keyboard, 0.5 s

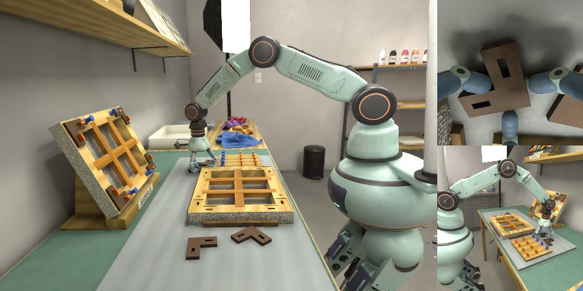R -94 383 1048, 1 100 -1, 46 0 89, 42, tips 0 -29 133, 25 14 133, -25 14 132. Base. Camera 398, -1 26 97, 100 4 0

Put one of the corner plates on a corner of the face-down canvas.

> x8 thumb 0 3 0 index -5 -3 0 middle 3 -1 0
